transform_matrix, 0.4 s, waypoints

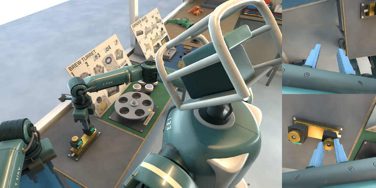R 495 90 101, 1 0 -100, 58 -82 0, 24. L 391 341 171, 0 1 -100, -26 -97 -1, 40. Base. Camera -30 390 761, 46 -60 -66, -79 -61 0
right matrix: 0.816 0.579 0.006 0.495 0.579 -0.816 0.004 0.090 0.007 0.000 -1.000 0.101; gripper: 0.024
left matrix: 0.966 -0.258 0.004 0.391 -0.258 -0.966 0.009 0.341 0.001 -0.010 -1.000 0.171; gripper: 0.040
base: 0.000 0.000 0.000

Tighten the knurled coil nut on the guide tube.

right matrix: 0.970 -0.242 0.004 0.495 -0.242 -0.970 0.009 0.091 0.002 -0.010 -1.000 0.101; gripper: 0.016
left matrix: 0.963 -0.269 0.006 0.391 -0.269 -0.963 0.007 0.341 0.004 -0.009 -1.000 0.170
base: 0.000 0.001 0.000
